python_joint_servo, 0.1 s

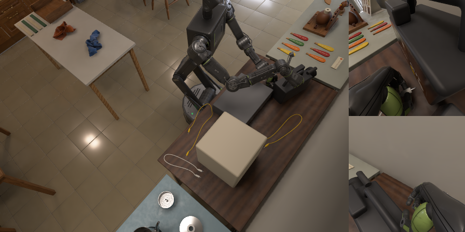R joints 58 12 -40 73 30 -74 49, 661 -59 213, 4 33 -94, 99 -13 0, 2, tips 17 34 106, 18 59 107, 6 43 74, -10 40 66, -21 39 59. L joints 34 -2 -49 76 -7 -91 111, 537 -1 28, 19 -33 -93, -53 -83 18, 0, tips 18 -36 106, 19 -56 108, 6 -45 62, -10 -43 56, -22 -41 51. Torso joints 465. Base. Camera 533 -1147 1501, -33 37 -87, 88 46 -14
right.servo_j([1.009, 0.209, -0.695, 1.272, 0.519, -1.298, 0.857])
right.gripper.move(0.002)
right.move_thumb(0.017, 0.034, 0.106)
right.move_index(0.018, 0.059, 0.107)
right.move_middle(0.006, 0.043, 0.074)
right.move_ring(-0.010, 0.040, 0.066)
right.move_little(-0.021, 0.039, 0.059)
left.servo_j([0.597, -0.028, -0.848, 1.331, -0.114, -1.586, 1.931])
left.gripper.move(0.000)
left.move_thumb(0.018, -0.036, 0.106)
left.move_index(0.019, -0.056, 0.108)
left.move_middle(0.006, -0.045, 0.062)
left.move_ring(-0.010, -0.043, 0.056)
left.move_little(-0.022, -0.041, 0.051)
torso.move(0.465)
base.move(0.000, 0.000, 0.000)

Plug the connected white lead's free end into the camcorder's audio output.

right.servo_j([1.010, 0.209, -0.695, 1.271, 0.520, -1.298, 0.857])
right.move_thumb(0.018, 0.034, 0.106)
right.move_index(0.018, 0.060, 0.107)
right.move_little(-0.021, 0.039, 0.060)
left.servo_j([0.639, -0.021, -0.892, 1.299, -0.071, -1.587, 1.963])
left.move_thumb(0.021, -0.061, 0.087)
left.move_index(0.026, -0.030, 0.085)
left.move_little(-0.021, -0.041, 0.052)
